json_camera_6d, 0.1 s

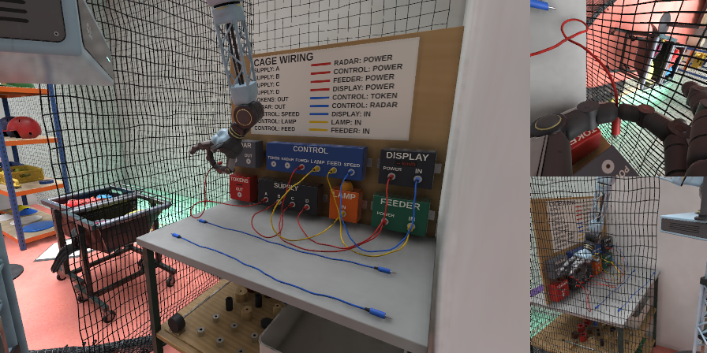R -200 -42 1098, -53 60 60, -66 -73 15, 0, tips 0 -13 158, 30 95 176, 0 7 161, -30 95 176. Base. Camera 390, 0 -98 -22
{"arm": {"position": [-0.200, -0.042, 1.098], "rotation": [-0.530, 0.317, -0.787, -0.663, -0.733, 0.151], "gripper": 0.000, "thumb": [0.000, -0.013, 0.158], "index": [0.030, 0.095, 0.176], "middle": [0.000, 0.007, 0.161], "ring": [-0.030, 0.095, 0.176]}, "base": [0.000, 0.000, 0.000]}

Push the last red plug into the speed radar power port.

{"arm": {"position": [-0.183, -0.045, 1.129], "rotation": [-0.579, 0.315, -0.752, -0.653, -0.731, 0.197], "gripper": 0.000, "thumb": [0.000, -0.002, 0.151], "index": [0.030, 0.095, 0.176], "middle": [0.000, -0.011, 0.148], "ring": [-0.030, 0.096, 0.175]}, "base": [0.000, 0.000, 0.000]}
